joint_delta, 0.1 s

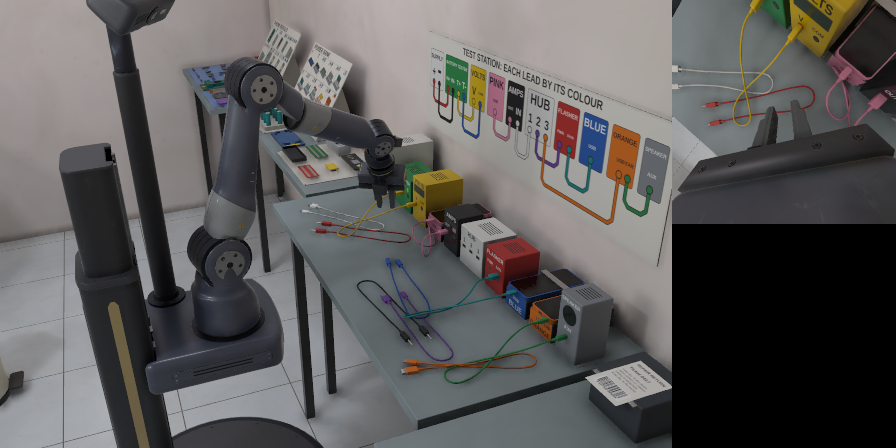R joints -12 23 93 23 48 -58, 510 159 909, 23 35 -91, 83 -55 1, 22. Torso joints 385. Base. Camera -89 -1303 1638, 27 85 -45, 95 -32 -4

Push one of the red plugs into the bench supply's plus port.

R488511484532562348500 B500500500
